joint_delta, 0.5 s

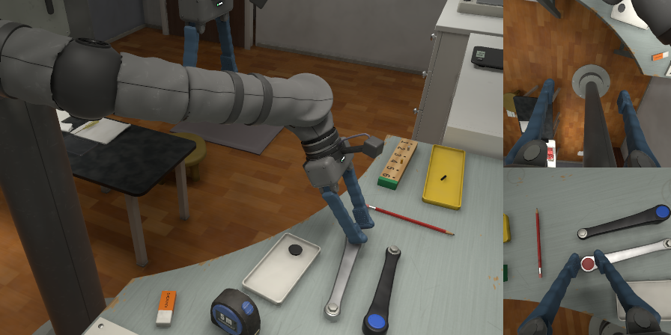R joints 81 -12 -108 46 -134 70 -128, 708 113 40, 50 -1 -86, -1 -100 0, 28. L joints 96 39 -82 124 -120 120 -135, 397 124 251, 0 0 -100, 0 -100 0, 124. Camera 815 -520 588, -38 73 -56, 89 47 1

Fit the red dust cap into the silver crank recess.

R511503502507505508496501
